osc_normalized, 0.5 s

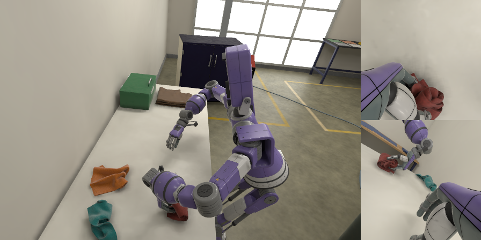R 401 -120 83, 15 31 -94, 40 85 34, 36, tips 15 21 124, 21 72 125, 4 72 125, -13 72 122. L 349 263 47, -90 0 -44, -44 0 90, 20, tips 15 -29 125, 21 -63 126, 4 -64 125, -12 -59 122. Base. Camera 387 968 991, -1 -84 -54, -99 -5 9

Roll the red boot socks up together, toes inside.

[0.000, 0.000, 0.000, 0.000, 0.000, 0.000, 0.24, 0.000, 0.000, 0.000, 0.000, 0.000, 0.000, 0.000, 0.000, 0.000, 0.000, 0.000, 0.000, -0.001, -0.003, 0.008, -0.006, -0.033, -0.001, -0.89, 0.003, 0.208, -0.005, 0.001, -0.220, -0.008, -0.001, -0.237, -0.015, 0.003, -0.252, -0.008, 0.000, 0.000, 0.000]
